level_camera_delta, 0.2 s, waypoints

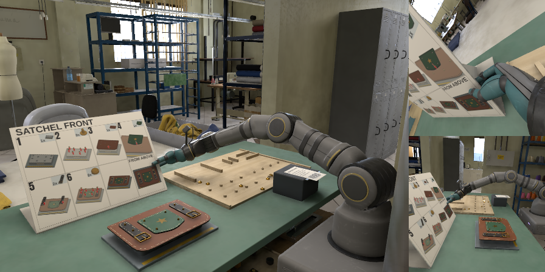R -182 360 1048, -75 13 -65, -52 50 69, 0, tips 13 32 103, 18 43 104, 4 43 105. Base. Camera 450, 0 24 97, 100 1 0

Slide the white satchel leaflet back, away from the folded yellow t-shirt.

R508500516500499500501t502516493i499491495m500492496 B500501500
